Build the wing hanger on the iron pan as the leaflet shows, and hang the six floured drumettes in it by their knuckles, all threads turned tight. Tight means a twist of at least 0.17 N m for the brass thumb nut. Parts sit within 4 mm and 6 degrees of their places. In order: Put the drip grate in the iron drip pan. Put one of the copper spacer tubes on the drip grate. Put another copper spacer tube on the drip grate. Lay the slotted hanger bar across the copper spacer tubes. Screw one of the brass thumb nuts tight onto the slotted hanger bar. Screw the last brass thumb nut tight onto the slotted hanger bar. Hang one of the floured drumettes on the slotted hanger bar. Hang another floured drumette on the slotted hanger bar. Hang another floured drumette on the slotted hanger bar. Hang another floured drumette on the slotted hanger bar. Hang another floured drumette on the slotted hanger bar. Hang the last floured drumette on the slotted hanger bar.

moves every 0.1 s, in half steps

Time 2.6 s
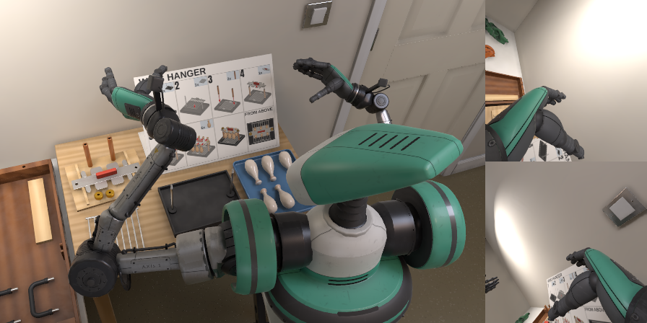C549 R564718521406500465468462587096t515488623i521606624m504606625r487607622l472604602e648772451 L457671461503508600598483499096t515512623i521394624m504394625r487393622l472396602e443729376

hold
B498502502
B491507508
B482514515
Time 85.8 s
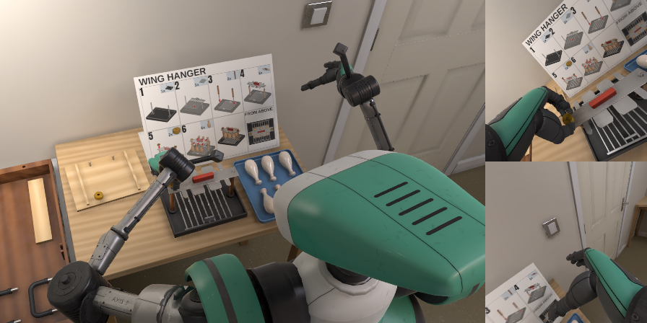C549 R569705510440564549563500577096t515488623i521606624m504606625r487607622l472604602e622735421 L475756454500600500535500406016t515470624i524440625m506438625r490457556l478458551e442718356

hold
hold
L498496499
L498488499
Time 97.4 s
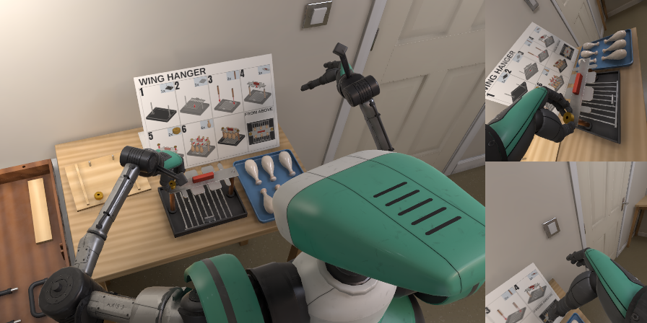C549 R569705510441564549563500577096t515488623i521606624m504606625r487607622l472604602e622735421 L474758453499600499446499416016t516469624i524437625m506437625r491460558l479461553e440716353

L501500503500612500500m500507497r499499499l500499498
L502500501501616498500
L502500501501620498500
L503500499498622499500t498488496r500499499l500499499e555466605
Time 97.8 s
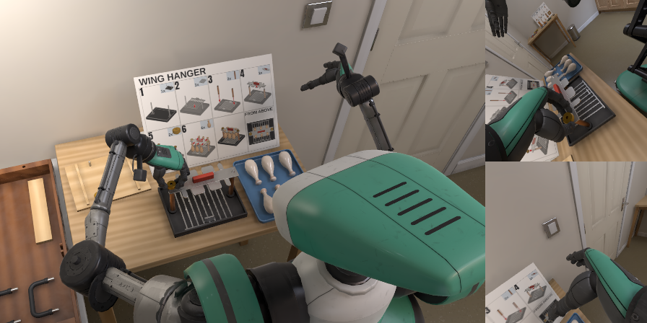C549 R569705510441564549563500577096t515488623i521606624m504606625r487607622l472604602e622735421 L474758453499600501402499480016t516469624i524438625m507437625r490460557l479460552e446715367

L504500500498624499500
L504500500498624499500
L505498498498606499500r500498499l500499500
L505498498498562499500
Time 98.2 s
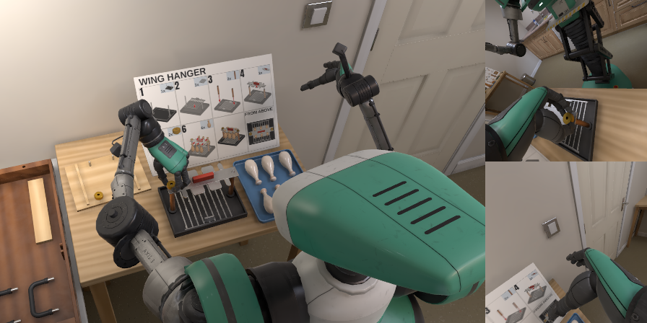C549 R569705510441564549563500577096t515488623i521606624m504606625r487607622l472604602e622735421 L474758453500600501415500552017t515470624i524438624m507438624r490458556l478459551e460706387

hold
L504498497500506500500
Lt498487496m499505498
hold
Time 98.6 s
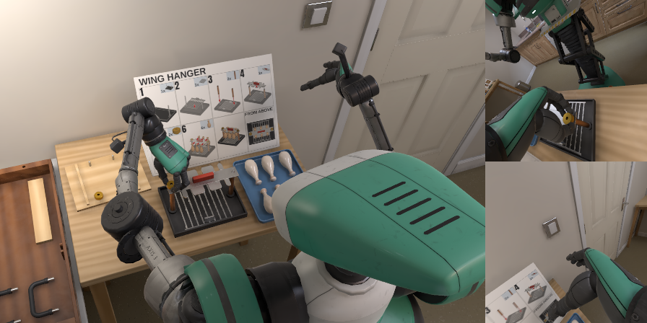C549 R569705510441564549563500577096t515488623i521606624m504606625r487607622l472604602e622735421 L473758453500600501417499556017t515470624i524439624m506437624r490457556l478458551e462705389

Lt499489497i499502499m500505499
L504498500498498499500t500495499i500501500m500502500
L504498500498492499500t500501500i500499500m501500500
L504500500500458500500t500501500m500499499
L503500499500418500500t500501500i500498500m500498500e432530432
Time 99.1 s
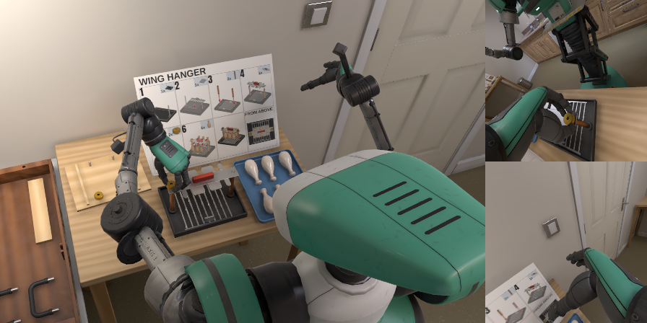C549 R569705510440564549563500577096t515488623i521606624m504606625r487607622l472604602e622735421 L474758454499600500412499547020t516472625i524438625m507437625r490457556l478458551e460706387

L498500499501390498500t499501500i500497500m500497500
L498498499501382498500
L499498497501378498500i500499500
L501498498501380498500t500501500r500501501l500501501e441514395
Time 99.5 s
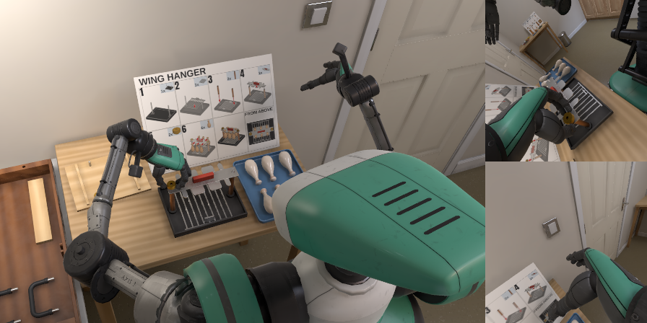C549 R569705510440564549563500577096t515488623i521606624m504606625r487607622l472604602e622735421 L474759453499600499404498471023t515473625i524435625m507434625r490457556l478458551e446713368

L500498500503384499500i500499501m500499501r500503503l500500503
L502498501503388499500r500503503l500500503
L503500499503388499500i500499500m500499500r500501505l500500503e489522444
L501500498501388498500i500499500r500500504l501503504e509542466
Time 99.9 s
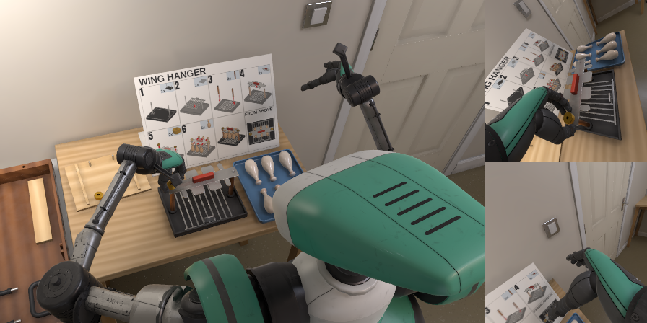C549 R569705510440564549563500577096t515488623i521606624m504606625r487607622l472604602e622735421 L474758453499600499453499412025t515474625i524434625m507433625r490460560l478459554e439715353

L500500500501384498500m500499500l501502503
L499500502500382500500i500499500r500500502l501501503
L499500502500380500500i500499500r500500502
L499500502500378500500r500500502l500500502
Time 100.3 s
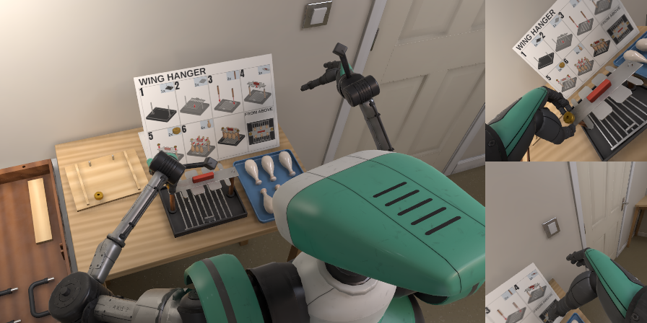C549 R569705510441564549563500577096t515488623i521606624m504606625r487607622l472604602e622735421 L474758453501600499531499405026t515474625i524433625m507432625r490460564l479461558e444722354

L500500500499378502500t500494500i500504500m500505500r500500503
L503500499499378502500
L503500499499404502500i500505500m500505500
L503500499497450501500t501497499i499500500m500500499
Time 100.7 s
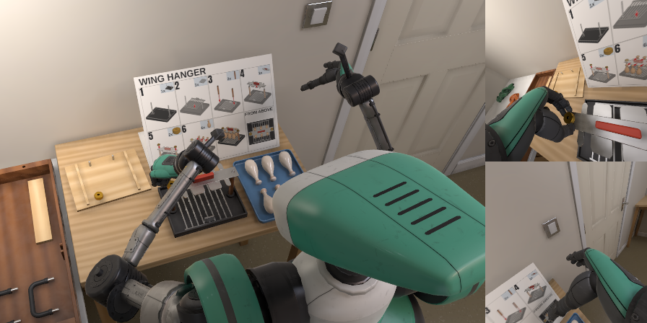C549 R569705510441564549563500577096t515488623i521606624m504606625r487607622l472604602e622735421 L474758454501600501589500454020t514471625i524436625m507436626r490460566l479461559e457729368

L498500499496510503500t502493498i499502499m499503498r500500498l500500499
L498500499497568501500t502488496i499504498m499506497r500500497l501500497e453482457
L496500498499604502500t501491497i500503499m500505498
L496500498500618500500t500490497i500503499r500500497
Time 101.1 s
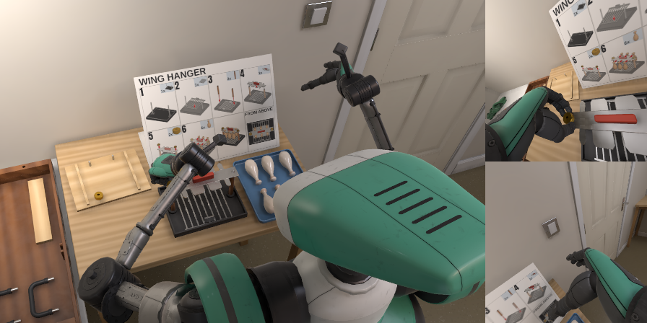C549 R569705510440564549563500577096t515488623i521606624m504606625r487607622l472604602e622735421 L474758454500600499569500428017t516469624i523437625m506437624r490460564l479461557e451727362

L498500499500622500500t498489496m500504498r500500497l500500498
L498500499500622500500t498487496i499504499m500505498r500500497l500500498
L500500500500620500500r500500497l500500498
L499498502501616498500t498488497m500506498r500500497l500499498e474460493
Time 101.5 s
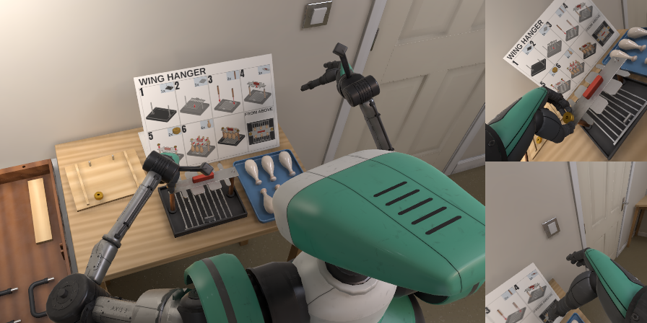C549 R569705510440564549563500577096t515488623i521606624m504606625r487607622l472604602e622735421 L474759453499600499494499400017t516468624i523437625m506436624r491460560l479461555e441720352

L499498502501612498500i500505499l500499498
L499498502501610498500
L499500502501612498500r500499498l500499498
L501500503501616498500
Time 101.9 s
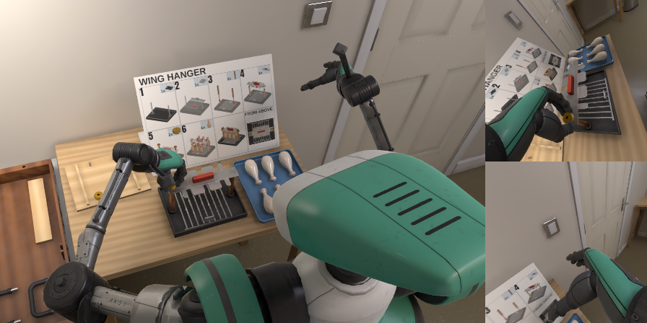C549 R569705510441564549563500577096t515488623i521606624m504606625r487607622l472604602e622735421 L474759453499600500427499432017t515469624i524438625m506436625r491460558l479459552e441716357

L502500501500620500500
L504500500498622499500t498488496i499504499r499499499l500499499e555470605
L504500500498622499500
L504498500498622499500
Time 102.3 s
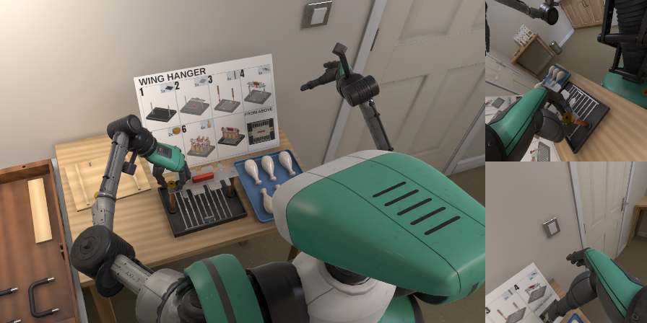C549 R569705510441564549563500577096t515488623i521606624m504606625r487607622l472604602e622735421 L474759453499600500400499506017t514469624i523438625m506437624r490459556l478458551e451712377

L504498500498612499500r500498500
L505498498498574499500
hold
L505498498
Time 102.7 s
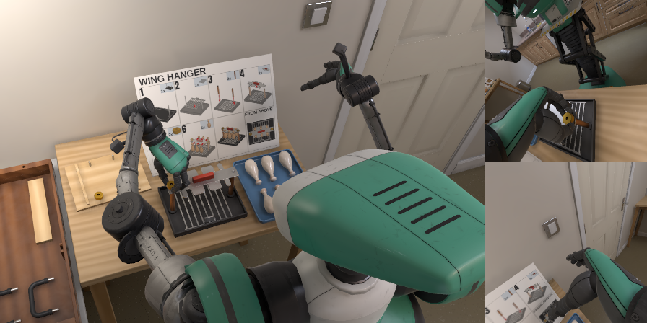C549 R569705510441564549563500577096t515488623i521606624m504606625r487607622l472604602e622735421 L473759453500600500417500556017t514470624i523439625m506437624r490457556l478458551e462706389

hold
Lt498487496i500502499r500500499
L507498499500500500500t499494499i500501500m500502500
L507498499500496500500t501500500i500499500m500499500r500500501
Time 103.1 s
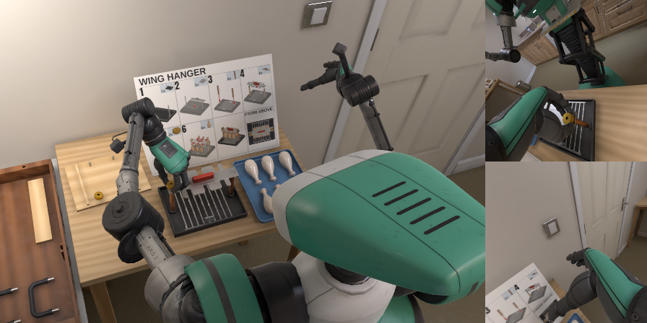C549 R569705510441564549563500577096t515488623i521606624m504606625r487607622l472604602e622735421 L473759453499600500417499555017t514470624i524438625m506437624r490457556l478458551e463706389

L506498501501468498500t500501500r500500501e472510476
L504500502501424498500t500501500i500498500m500498500
L500500500500392500500t499501499i500497500m500497500
L497500496501382498500m500498500
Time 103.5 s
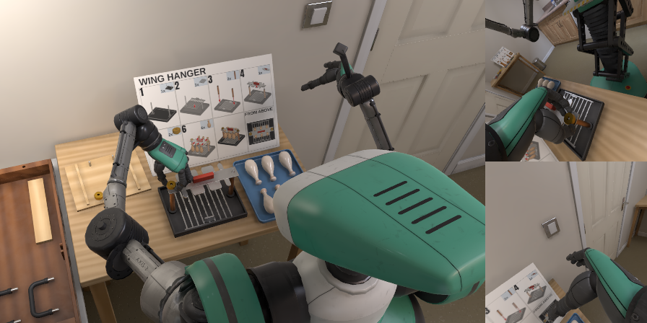C549 R569705510440564549563500577096t515488623i521606624m504606625r487607622l472604602e622735421 L474759454498600500401498515022t514473624i524436625m506435625r490457557l478458551e453710379

L499498497501380498500e431528392
L498498499501380498500
L500496500501382498500i500499500m500499500r500501502l500501502
L500498500504388497500r500502503l500501503
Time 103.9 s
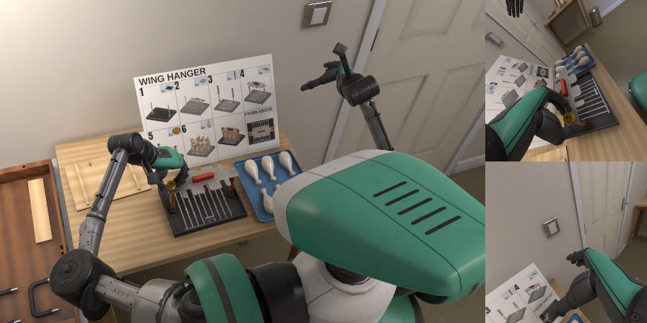C549 R569705510440564549563500577096t515488623i521606624m504606625r487607622l472604602e622735421 L474759453499600499422498438024t514473624i524435625m506434624r490457557l478458551e442714359

L502500501503390499500t501501501i500498501m500499501r500503504l501503504e484516441
L501500498501388498500m500499501r500503504l501502505e504538463
L500500500501386498500r500502503l500500503
L500500500500382500500r500500502l500500503
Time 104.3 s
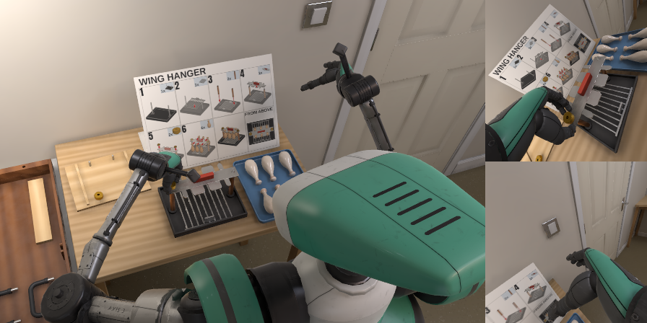C549 R569705510441564549563500577096t515488623i521606624m504606625r487607622l472604602e622735421 L474759453500600499486499401027t515474625i524433626m506433625r490461562l479461556e441720351

L501498503500380500500r500500502
L502500501500378500500l501501503
L500500500500378500500t500494500i500505500m500505500r500499503e557530572
L501500498499378502500i500506500
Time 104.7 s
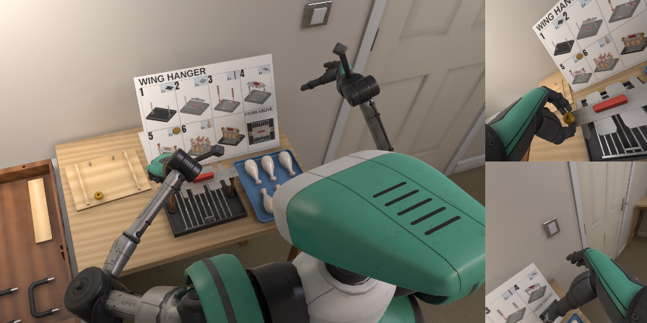C549 R569705510441564549563500577096t515488623i521606624m504606625r487607622l472604602e622735422 L474759453501600500563499423025t515473625i524433626m506433625r490461565l479461559e449726360

L501500498496396503500t500497500i500503500m500502500
L503500499496440503500t501495498i500502499m500501499r500499500l500500499
L501502498497496501500t501490497i499504498m500504498r500500497l500500498
L498500499499558502500t501487496i499507498m499507497l501500497e459484462
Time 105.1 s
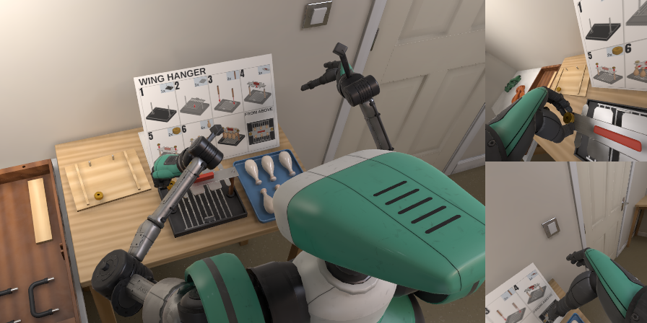C549 R569705510440564549563500577096t515488623i521606624m504606625r487607622l472604602e622735422 L474758454500600500590500457018t515470624i524437625m506436625r490460565l479461559e457729369

L496500498499600502500i499506498r500500497
L496500498499618502500t501487496i499506498m500507497r500500497l501500497
L498500499498620499500m500506498
L500500500498622499500t499488496r500500497l500500498
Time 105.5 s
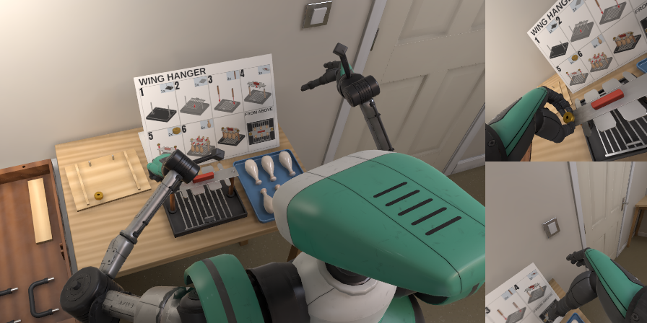C549 R569705510440564549563500577096t515488623i521606624m504606625r487607622l472604602e622735421 L474759453500600499538499408016t516469624i524438625m506437625r491460561l480461555e445723356

L500498500500620500500r500500497l500500498e461460463
L500498500501616498500e472458485
L500498500501612498500t499488497r499499497l500499498
L499498502501610498500
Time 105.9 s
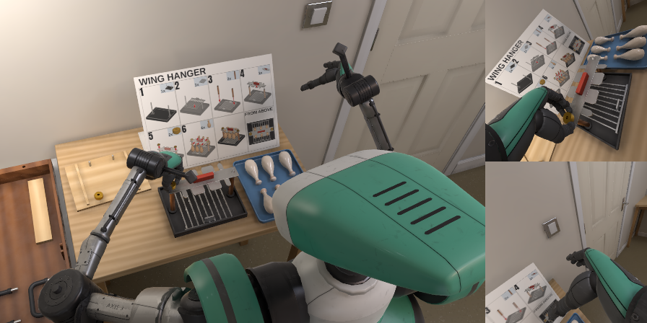C549 R569705510440564549563500577096t515488623i521606624m504606625r487607622l472604602e622735421 L474759453499600499461498408016t515469624i523438625m506437625r491460558l479461553e440716352

L502500501501612498500
L502498501501614498500r500499499l500499499
L502500501499618497500
L503500499498620499500
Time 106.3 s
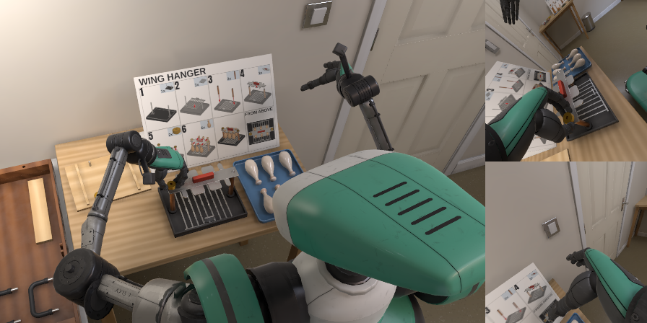C549 R569705510441564549563500577096t515488623i521606624m504606625r487607622l472604602e622735421 L474759453499600500407499462016t515469624i523438625m506437625r490459557l478459552e445715365

L504500500500622500500t499488496r500498499l500499499e562460608
L504500500500622500500
L504498500499616502500
L505498498497580501500
